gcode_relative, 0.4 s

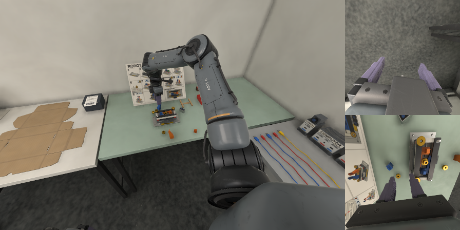R 335 -750 920, 0 0 -100, -49 87 0, 37. L 488 -49 775, 0 0 -100, 0 -100 0, 94. Base. Head -84 44. Camera 169 -82 1447, 8 -72 -69, -99 -10 0

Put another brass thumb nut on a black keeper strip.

T1 G91 G1 X34.0 Y-3.7 Z-37.3 A0.1 B-0.2 C39.5 S37.4
